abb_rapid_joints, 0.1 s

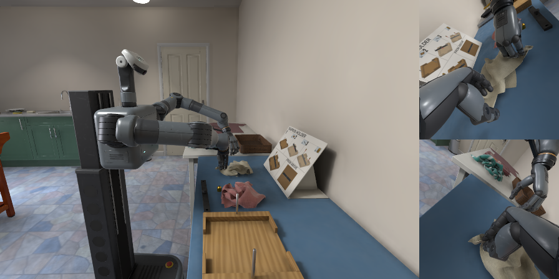R joints 88 12 -91 85 81 -35 10, 455 268 38, 0 0 -100, 9 100 0, 0, tips 15 33 122, 23 44 123, 6 45 123, -13 48 121. L joints 64 102 -82 98 137 -47 -63, 511 437 79, 0 0 -100, -60 80 0, 40, tips 17 -18 123, 26 -75 125, 6 -75 125, -15 -76 121. Torso joints 601. Base. Camera 460 -875 502, -6 97 -25, 100 6 0
T_ROB_R: MoveAbsJ [88.0,11.7,-91.3,85.3,81.4,-34.7,9.9], vmax, fine, tool0;
T_ROB_R: g_MoveTo 0.0;
T_ROB_R: Set_thumb [14.6,33.1,121.6];
T_ROB_R: Set_index [23.3,44.4,122.8];
T_ROB_R: Set_middle [5.6,45.1,123.3];
T_ROB_R: Set_ring [-12.6,47.6,121.3];
T_ROB_L: MoveAbsJ [64.3,101.7,-81.8,98.5,137.5,-46.9,-63.5], vmax, fine, tool0;
T_ROB_L: g_MoveTo 40.3;
T_ROB_L: Set_thumb [17.2,-18.1,123.4];
T_ROB_L: Set_index [26.0,-74.6,125.0];
T_ROB_L: Set_middle [5.6,-75.3,124.6];
T_ROB_L: Set_ring [-15.2,-75.6,120.6];
Set_torso [600.9];
Set_base [0.0,0.0,0.0];

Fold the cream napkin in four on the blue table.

T_ROB_R: MoveAbsJ [91.9,16.6,-90.7,91.7,78.0,-36.4,21.0], vmax, fine, tool0;
T_ROB_R: Set_thumb [20.0,59.1,111.3];
T_ROB_R: Set_index [22.3,29.3,115.4];
T_ROB_R: Set_middle [5.6,38.0,119.2];
T_ROB_R: Set_ring [-12.2,48.5,121.3];
T_ROB_L: MoveAbsJ [64.4,101.7,-81.8,98.4,137.4,-47.0,-63.3], vmax, fine, tool0;
T_ROB_L: g_MoveTo 40.7;
T_ROB_L: Set_thumb [17.3,-17.5,123.5];
T_ROB_L: Set_index [25.9,-74.6,125.0];
T_ROB_L: Set_middle [5.6,-75.4,124.0];
T_ROB_L: Set_ring [-14.7,-75.7,120.5];
Set_torso [599.4];
Set_base [-0.1,0.0,0.0];
